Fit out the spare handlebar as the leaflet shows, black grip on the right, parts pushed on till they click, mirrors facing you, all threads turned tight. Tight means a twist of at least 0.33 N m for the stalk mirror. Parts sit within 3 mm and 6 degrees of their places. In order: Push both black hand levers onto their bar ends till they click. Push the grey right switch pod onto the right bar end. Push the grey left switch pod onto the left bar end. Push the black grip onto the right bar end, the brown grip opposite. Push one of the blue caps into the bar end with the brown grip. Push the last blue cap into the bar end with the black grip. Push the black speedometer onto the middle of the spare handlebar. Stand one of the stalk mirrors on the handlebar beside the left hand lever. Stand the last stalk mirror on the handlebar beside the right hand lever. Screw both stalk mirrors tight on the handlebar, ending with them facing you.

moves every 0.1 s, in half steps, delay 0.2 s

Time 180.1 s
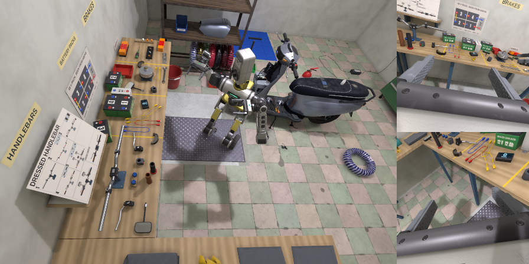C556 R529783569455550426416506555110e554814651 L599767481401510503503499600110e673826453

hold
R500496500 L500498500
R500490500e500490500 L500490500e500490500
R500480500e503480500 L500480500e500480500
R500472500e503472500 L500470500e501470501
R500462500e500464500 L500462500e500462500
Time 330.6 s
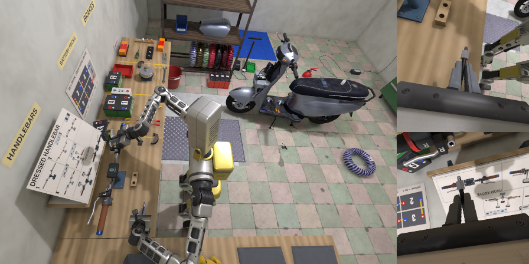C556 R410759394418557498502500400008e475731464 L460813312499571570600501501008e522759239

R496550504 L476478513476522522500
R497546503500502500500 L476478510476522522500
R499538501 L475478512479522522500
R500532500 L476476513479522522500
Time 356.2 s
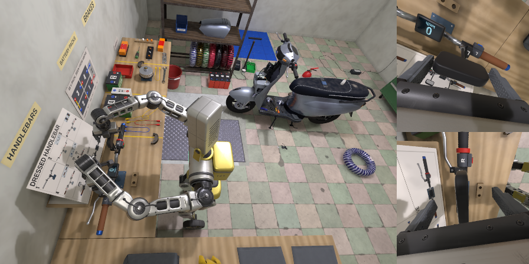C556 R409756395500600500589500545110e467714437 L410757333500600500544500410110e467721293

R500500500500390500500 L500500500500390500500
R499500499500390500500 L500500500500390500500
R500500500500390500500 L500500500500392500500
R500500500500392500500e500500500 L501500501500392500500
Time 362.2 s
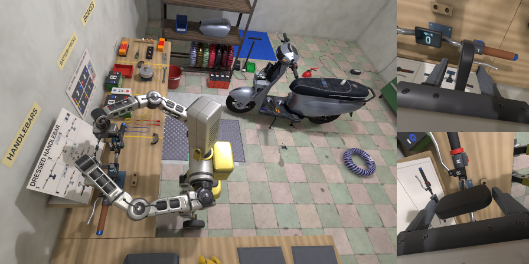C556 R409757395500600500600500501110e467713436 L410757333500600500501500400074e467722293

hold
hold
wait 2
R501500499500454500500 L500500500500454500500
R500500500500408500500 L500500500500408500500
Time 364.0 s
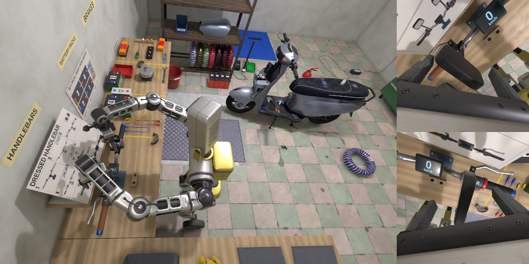C556 R409757395500600500431500572110e465718437 L410757333500600500572500569110e467719292

R500500500500390500500 L500500500500390500500
R500500500500390500500 L500500500500390500500
R500500500500392500500 L500500500500390500500
R500500500500392500500 L500500500500392500500
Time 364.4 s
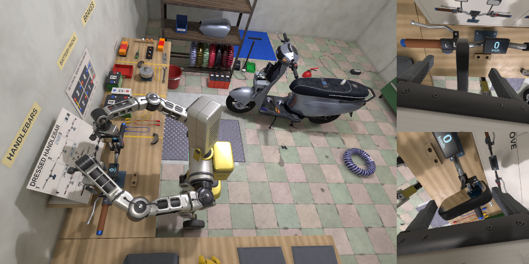C556 R409757395500600500400500497110e465719437 L410757333500600500498500600110e468718293

R500500500500390500500 L500500500500392500500
R500500500500390500500 L500500500500390500500
R500500500500392500500 L500500500500390500500
R500500500500396500500 L500500500500396500500
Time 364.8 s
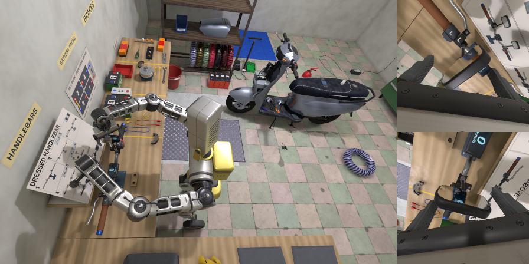C556 R409757395500600500435500424110e465720437 L410757333500600500425500566110e468717293

R500500500500422500500 L500500500500422500500
R500500500500452500500 L500500500500452500500
R500500500500478500500 L500500500500478500500
hold
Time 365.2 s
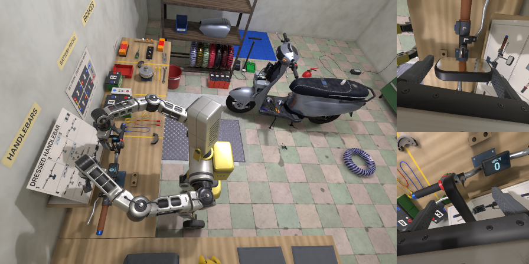C556 R409757395500600500496500400110e465721437 L410757333500600500400500504110e468717293

hold
R500500500500500500460 L500500500500500500460
R500500500500500500460 L500500500500500500460
R500500500500500500460 L503500500500500500490
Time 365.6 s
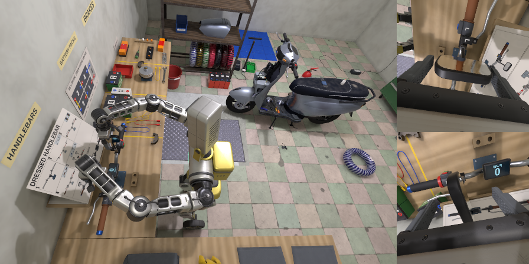C556 R409757395500600500502500400110e465721437 L410757333500600500400500498105e468717293

R500500500500500500460 L500500500500500500490
R500500500500500500460 L500500500500502500490
R501500501500500500463
L501500499500500500500
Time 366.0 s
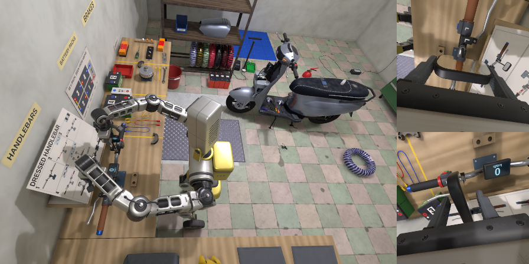C556 R409757395500600500502500400028e465721437 L410757333500600500400500498099e468717293

R500500500
R500500500500508500500 L501500499500508500500
R500500500500546500500 L500500500500546500500
R500500500500588500500 L500500500500588500500
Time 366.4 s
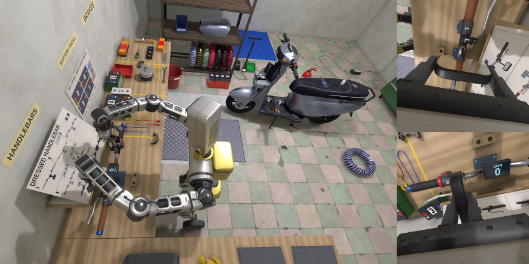C556 R409757395500600500501500400018e465721437 L410757333500600500400500500099e468717293

R500500500500606500500 L500500500500606500500
R500500500500608500500e503490500 L500500500500608500500
R500500500500610500500 L500500500500608500500
R500500500500610500500 L500500500500610500500
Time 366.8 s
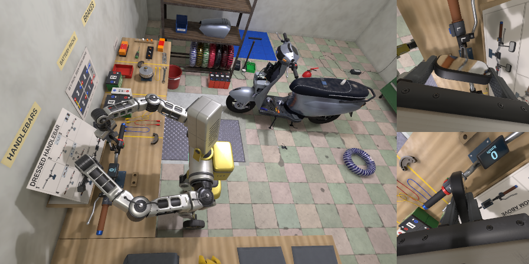C556 R409757395500600500441500419018e465720437 L410757333500600500420500560099e468718292

R500500500500610500500 L500500500500610500500
R500500500500610500500 L500500500500610500500
R500500500500610500500 L500500500500610500500
R500500500500610500500 L500500500500610500500
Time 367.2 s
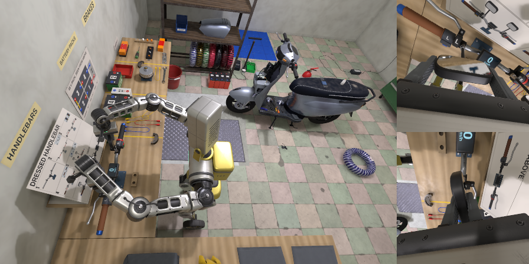C556 R409757395500600500401500490018e465719437 L410757333500600500490500600099e467719292

R500500500500610500500 L501500501500610500500
R500500500500610500500 L501500501500608500500
R500500500500610500500 L501500501500610500500
R500500500500610500500e504488498 L501500501500610500500
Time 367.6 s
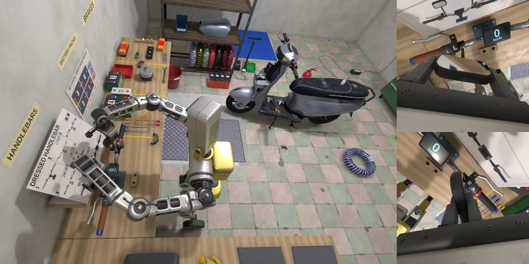C556 R409757395500600500426500567018e465718437 L410757333500600500567500574099e467720293

R500500500500610500500 L501500501500610500500
R500500500500610500500 L501500501500610500500
R500500500500610500500 L501500501500610500500
R500500500500608500500 L501500501500610500500
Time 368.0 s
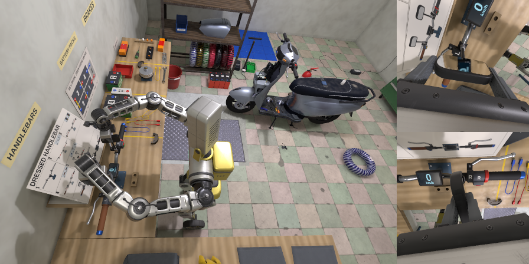C556 R409757395500600500500500600018e466716437 L410757333500600500600500500099e467721293

R500500500500608500500 L501500501500610500500
R500500500500608500500 L501500501500608500500
R500500500500600500500 L501500501500600500500
R500500500500588500500 L501500501500586500500
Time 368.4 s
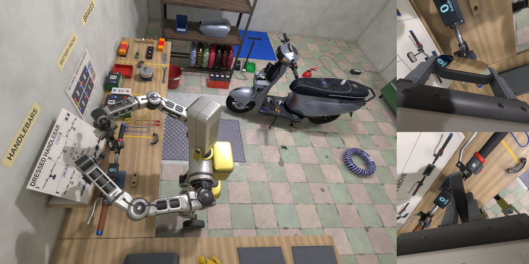C556 R409757395500600500573500568018e466715437 L410757333500600500568500426099e467722293

R500500500500566500500 L501500501500566500500
R500500500500546500500 L501500501500546500500
R500500500500532500500 L503500500500534500500
R500500500500524500500 L503500500500528500500
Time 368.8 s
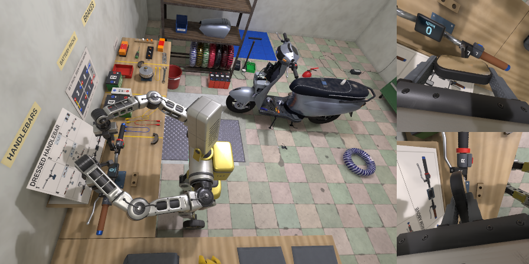C556 R409757395500600500598500517018e467714437 L410757333500600500517500402099e466722293

R500500500500520500500 L501500501500526500500
R500500500500516500500 L501500501500522500500
R500500500500512500500 L501500501500516500500
hold
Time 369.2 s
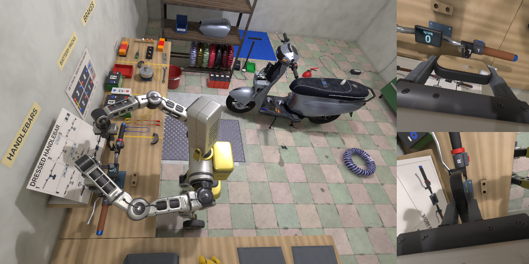C556 R409757395500600500600500502018e467714437 L410757333500600500499500400099e466722293

hold
R500500500500504500540 L503500500500510500511
R500500500500504500540
R500500500500502500525
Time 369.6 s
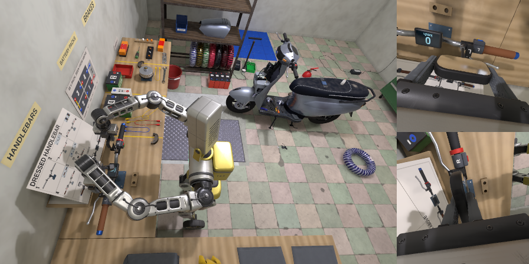C556 R409757395500600500600500500020e467714437 L410757333500600500498500400105e466722293

L499500499
R500494500 L499494499
R500468500 L500466500500500500500
R501438499499500501500 L503438500501500501500e509460514
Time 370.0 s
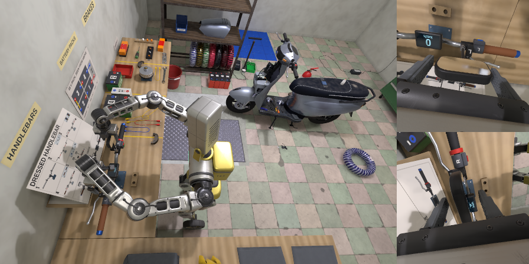C556 R409757395500600500600500499060e467714437 L410757333500600500494500400110e466722293

R513428495496496507500 L518436501500500511500e519452483
R524436490492492514500 L538452501499500521500e529462444
R535450487489488523500 L552474500499500530500
R545464488488488527500e541474573 L561490500501500534500
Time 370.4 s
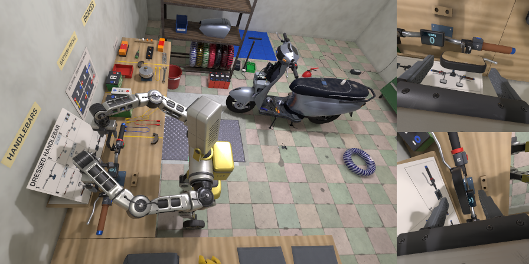C556 R411744394496600498600504500060e470707438 L413745333494600500494499400110e470714289

R568476496495496523500 L564498500499500535500
R589482508503506517500 L565498501499500535500
R591488515509512511500 L567498503499500535500
R581494517510514504500 L561496503501500534500
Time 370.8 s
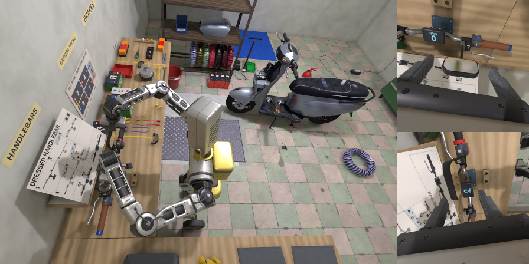C556 R424737392478597492597522505060e480702453 L426743333468595499495497400110e479713272

R548498510507510501500 L537498502500500520500
R516500504 L511500500500500506500
L500502500
hold
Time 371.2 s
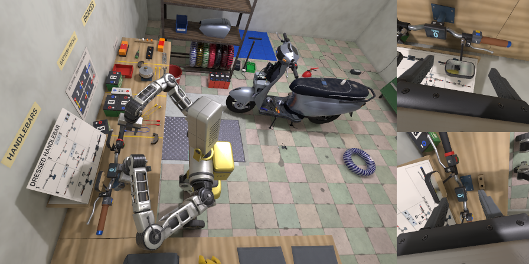C556 R438735395473596499596527498060e485699458 L437742334450587499496497400110e483712267

hold
hold
R500500500
hold
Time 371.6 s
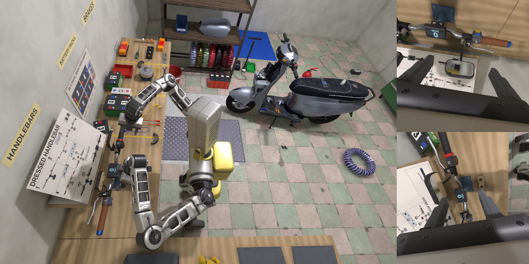C556 R437736395474596499596526498060e485699458 L437742334450587499496497400110e483712267

hold
hold
hold
hold
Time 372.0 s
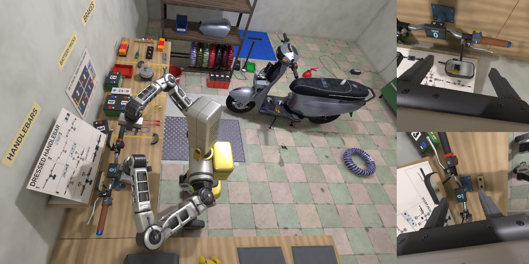C556 R438736395474597499597526498060e485699458 L437742334450587499496497400110e483712267

hold
hold
hold
hold
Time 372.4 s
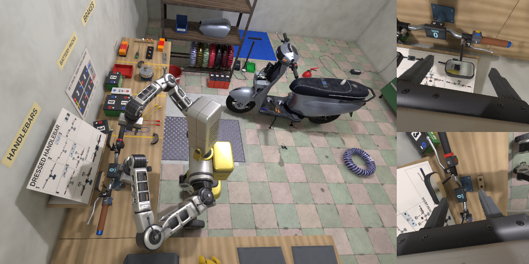C556 R437736395474597499596526498060e485699458 L437743334450587499496497400110e483712267

done
